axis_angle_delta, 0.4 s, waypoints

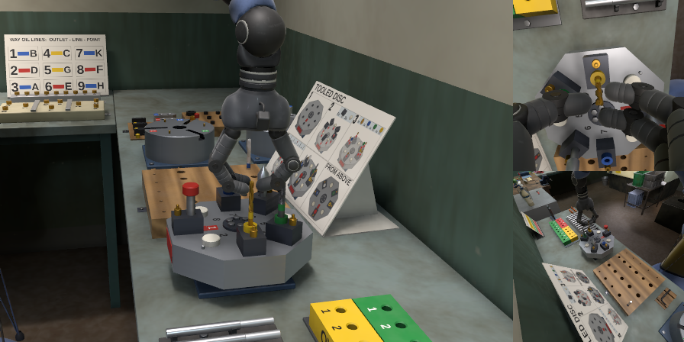R 398 -885 999, -2 2 -100, -84 55 3, 9, tips 0 -19 159, 15 15 160, -15 11 158. Camera -166 -1609 1356, 59 74 -33, 79 -61 3

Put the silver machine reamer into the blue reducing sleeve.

position: 4.5 6.1 3.4; rotation: -0.04 -0.01 1.00 1.4; gripper: 2.4; thumb: 0.0 -0.5 0.0; index: 0.0 0.7 0.0; middle: 0.0 1.1 0.2
